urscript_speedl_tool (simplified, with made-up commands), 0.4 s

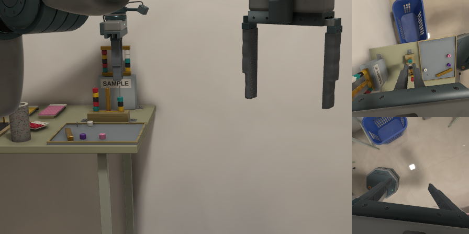R 181 207 947, 0 100 0, 80 0 -60, 128. L -178 305 1717, 0 100 0, -7 0 -100, 15. Camera 1244, -1 25 97, 100 2 0

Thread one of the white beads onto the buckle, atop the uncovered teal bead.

right: speedl(in_tool([0.000, 0.000, 0.000, 0.00, 0.00, 0.00]), a=5)
right: rq_move(0)
left: speedl(in_tool([0.005, 0.000, 0.070, 0.00, 0.00, 0.00]), a=5)
left: rq_move(235)
